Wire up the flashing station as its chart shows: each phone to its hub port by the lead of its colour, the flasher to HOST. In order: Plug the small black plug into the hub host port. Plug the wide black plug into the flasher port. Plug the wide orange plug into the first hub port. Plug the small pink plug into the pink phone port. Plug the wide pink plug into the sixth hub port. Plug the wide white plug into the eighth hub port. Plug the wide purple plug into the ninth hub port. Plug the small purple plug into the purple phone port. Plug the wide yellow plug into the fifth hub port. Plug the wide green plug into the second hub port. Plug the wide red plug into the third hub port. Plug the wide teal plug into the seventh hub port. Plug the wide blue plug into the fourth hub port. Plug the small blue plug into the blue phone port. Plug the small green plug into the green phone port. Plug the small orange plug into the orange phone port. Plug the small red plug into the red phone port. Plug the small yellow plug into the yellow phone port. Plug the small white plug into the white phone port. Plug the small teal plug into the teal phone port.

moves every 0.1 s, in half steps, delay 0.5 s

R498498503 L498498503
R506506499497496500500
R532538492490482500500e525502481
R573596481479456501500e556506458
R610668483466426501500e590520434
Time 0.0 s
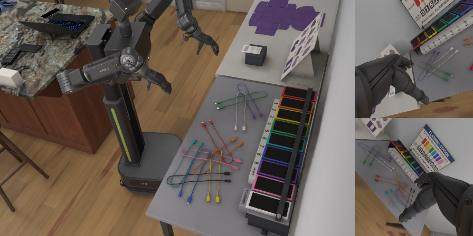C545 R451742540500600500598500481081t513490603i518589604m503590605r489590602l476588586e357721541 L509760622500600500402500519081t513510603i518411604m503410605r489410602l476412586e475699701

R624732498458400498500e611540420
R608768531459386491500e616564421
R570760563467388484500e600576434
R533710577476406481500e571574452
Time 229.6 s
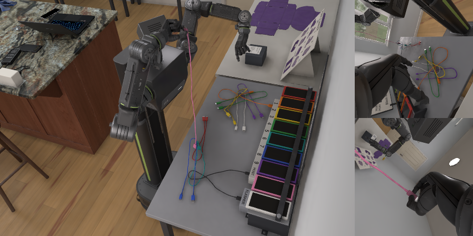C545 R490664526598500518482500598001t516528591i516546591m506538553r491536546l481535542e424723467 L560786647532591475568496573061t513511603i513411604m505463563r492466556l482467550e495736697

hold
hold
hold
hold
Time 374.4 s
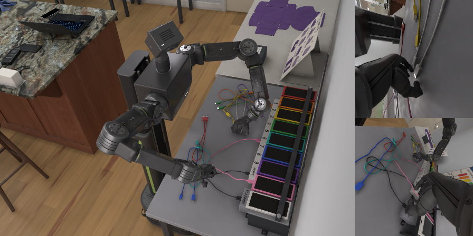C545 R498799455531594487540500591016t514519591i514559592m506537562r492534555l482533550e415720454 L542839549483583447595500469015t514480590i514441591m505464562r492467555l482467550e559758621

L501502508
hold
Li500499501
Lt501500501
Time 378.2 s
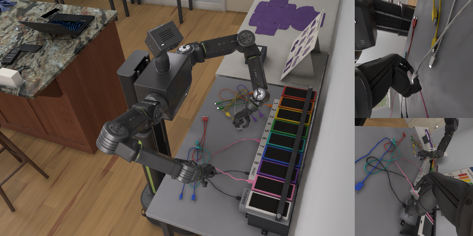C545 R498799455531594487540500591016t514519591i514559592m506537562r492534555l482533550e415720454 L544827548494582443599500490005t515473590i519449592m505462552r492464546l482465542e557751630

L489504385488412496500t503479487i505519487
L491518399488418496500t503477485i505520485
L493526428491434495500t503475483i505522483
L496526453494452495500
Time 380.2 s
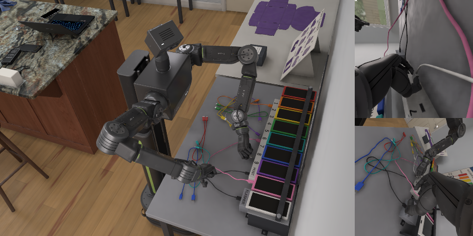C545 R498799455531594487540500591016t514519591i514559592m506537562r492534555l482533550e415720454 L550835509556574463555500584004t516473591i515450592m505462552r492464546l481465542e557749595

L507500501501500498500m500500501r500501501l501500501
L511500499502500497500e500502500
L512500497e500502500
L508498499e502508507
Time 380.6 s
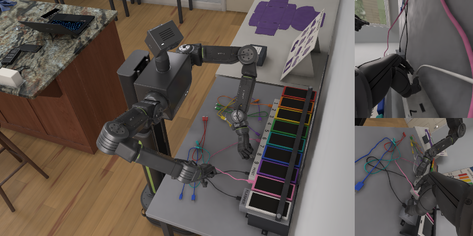C545 R498799455531594487540500591016t514519591i514559592m506537562r492534555l482533550e415720454 L550835509556574464554500584005t515474591i515450592m505462552r492463546l481465542e556749595

L507498501
L505500504
L503502505502498501500
L505502507502496504500
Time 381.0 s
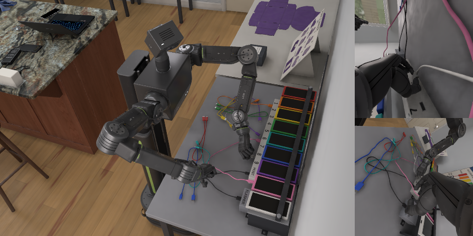C545 R498799455531594487540500591016t514519591i514559592m506537562r492534555l482533550e415720454 L552835508557574465554499584005t515474591i515450592m505462552r492464547l482465543e556750594

L506502505504492508500
L506500505509490512500t502485492i503514491
L506496499516486512500t502482490i503516489e488466467
L507492495523484510500t503480488i504519487
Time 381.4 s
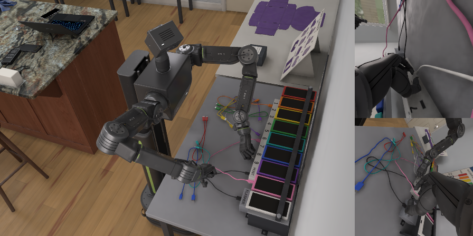C545 R498799455531594487540500591016t514519591i514559592m506537562r492534555l482533550e415720454 L553835508557574465554498584005t514474591i515450592m505462553r492464547l482465543e557750595

L506488492519486508500t504478487i505521485e481458457
L506488492509492505500t504476484i505523482
L508496493492496507500t504474481i505524480
L510506497479498511500e524572557
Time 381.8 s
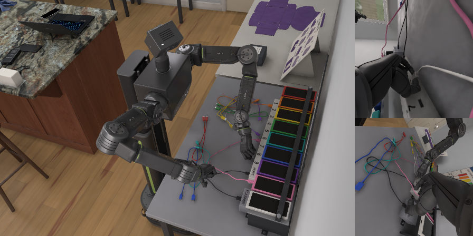C545 R498799455531594487540500591016t514519591i514559592m506537562r492534555l482533550e415720454 L553835508554579471550497587005t513473590i515449592m505462553r492464547l482465543e556748593

L512508501480498510500e523572559
L513506500489500504500e513548536
L511498496507500495500e496488486
L511492496519500489500e485456458
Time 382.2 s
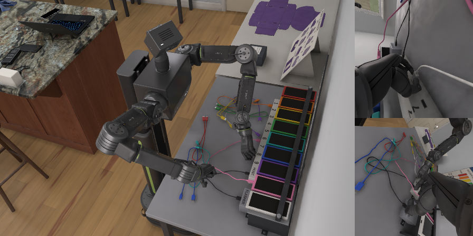C545 R498799455531594487540500591016t514519591i514559592m506537562r492534555l482533550e416720454 L553834507552583479545494589005t516474591i515450592m505462553r492464547l482465543e554744589

L511494496513500493500e489470469
L510500497503500500500e500502500
L511504499e504518511
hold
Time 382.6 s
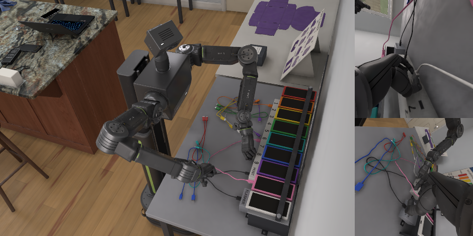C545 R497799455531594486540500591016t514519591i514559592m506537562r492534555l482533550e416720453 L553835507549583474545501589005t517473590i516449592m505462553r492464547l482465543e557751596

hold
L510502497498498499500
hold
hold
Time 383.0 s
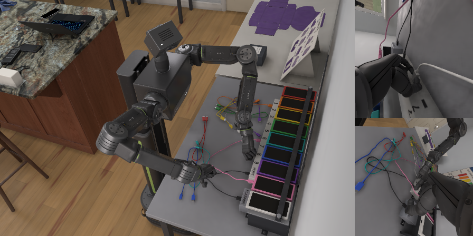C545 R498799455531594486540500591016t514519591i514559592m506537562r492534555l482533550e416720454 L554834507551583478546496589005t517473590i516449592m505462553r492464547l482465543e556749593

Lt500475482
L508502499500500500500t499486493i502515492
L506500499t501500500i500501500
L502500501t500501500i499499500
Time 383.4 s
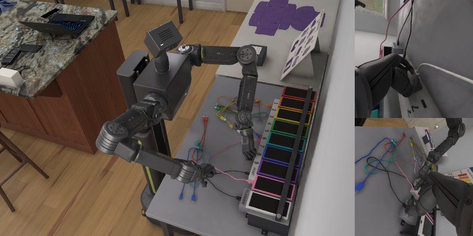C545 R497799455531594486540500591016t514519591i514559592m506537562r492534555l482533550e416720454 L554834507551583477545497589005t517473590i516449592m505462553r492464547l482465543e556750594

L499500502t500502500i499498500
L491500505t499502500i499497500
L480500510497496500500t500503500i500497500
L473500512496494502500t498507500i499493500m500501504r500500502l500501503
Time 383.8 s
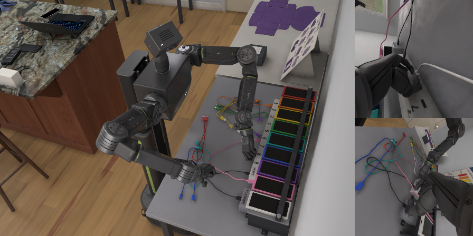C545 R498799455531594486540500591016t514519591i514559592m506537562r492534555l482533550e416720454 L554834507551583477545497589005t518473591i517450592m505462553r492464547l482465543e556750594

L470500512495490503500t497507500m500500505r500501503
L476502511495492503500t497503500m500500505r500502506l501502505
Lm500500505l500501503
Lt499498500i500500499m500501504r500500503l500500502
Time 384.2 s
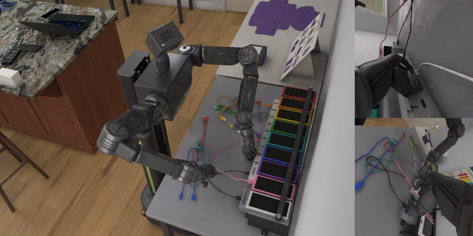C545 R498800455531594487540500591016t514519591i514559592m506537562r492534555l482533550e415720454 L553835507551583477545497589010t518476591i515446592m505462553r492464547l482465543e557751595

Lm500501504r500500502l500500501
Lr500500502l500500501
Ll500500501
Lt500498500i500502500r500500502l500501502
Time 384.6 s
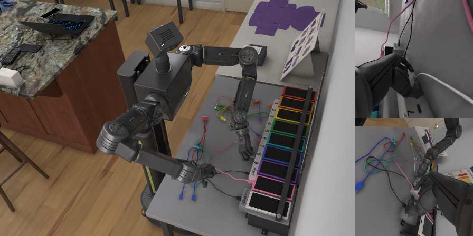C545 R498799455531594487540500591016t514519591i514559592m506537562r492534555l482533550e415720454 L549835509551583477541500591018t515482591i514441592m505462558r492466552l482467547e557755597

L498502503t500495500i500504500r500500501
L499504504i500504501
Li500505501
Lt500498500i500505500
Li501506500
Lt500498500i501506500
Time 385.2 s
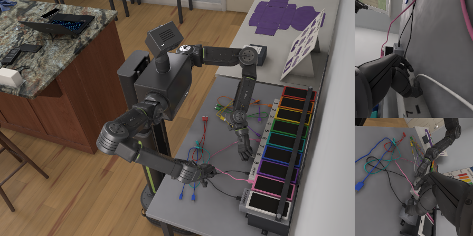C545 R498799455531594487540500591016t514519591i514559592m506537562r492534555l482533550e415720454 L549835509551583477541500591014t514480591i514442591m505463562r492466555l482467550e557755598

Lt500497500i500505500
Lt500497500i500506500
Lt500502499i501505499
L499498502t500500499i500502499
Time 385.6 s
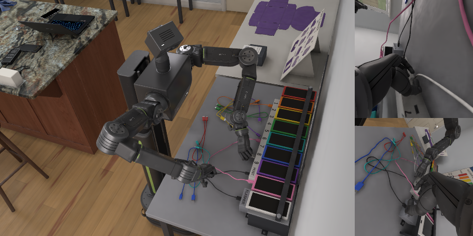C545 R498799455531594487540500591016t514519591i514559592m506537562r492534555l482533550e415720454 L549836509551583477541500591007t514475591i515448592m505463562r492466556l482467550e557756598

L500494500t501493497i502507496m500500498r500500498l501499498
L501490498t502486493i503511492m500500497
L505490497t502483491i502513490r500500497
L507490495t502484492i502513491m500500497l500500498
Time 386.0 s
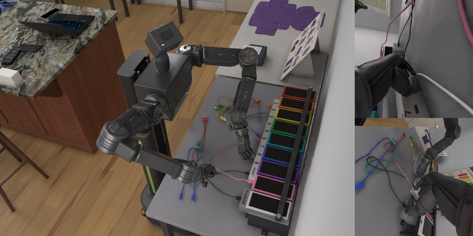C545 R498799455531594487540500591016t514519591i514559592m506537562r492534555l482533550e415720454 L549836509551583477541500591001t514473591i516454592m506463562r492466556l482467550e557756598

L509494495t501486494i502511493m500500497r500500498
L512496494i502512493r500500498l500500498
L514502496t502485493i503513492m500500497r500500498l500500498
L515508494r500500498
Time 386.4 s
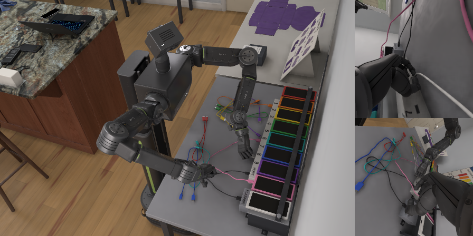C545 R498799455531594487540500591016t514519591i514559592m506537562r492534555l482533550e415720454 L549835509551583477541500591000t515471589i517458590m506463560r492466554l482467548e557755597

L518508494i503513491m500500498r500500498l500499498
L519506495m500500498r500500498
L519498495
L519494495
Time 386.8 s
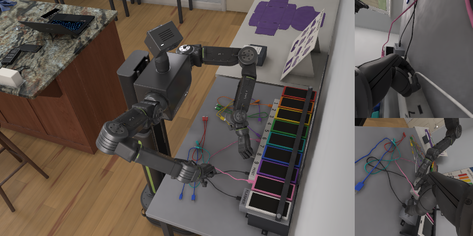C545 R497799455531594486540500591016t514519591i514559592m506537562r492534555l482533550e415720454 L549834508551583477541500591000t515470589i517459590m506463557r492466551l482467546e557754597

L520496498i503512492m500499499r500499499l500499499
L520500498
hold
hold
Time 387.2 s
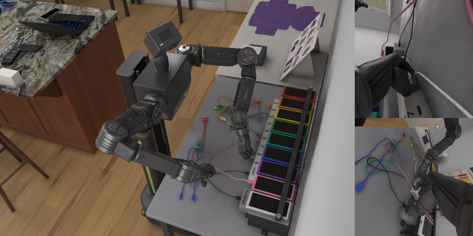C545 R497799455531594486540500591016t514519591i514559592m506537562r492534555l482533550e415720454 L550835508551583477541500591000t516470588i517459589m506463554r492466549l482466544e557755597

Lr499499499
hold
hold
L506500499t501487495i502510494
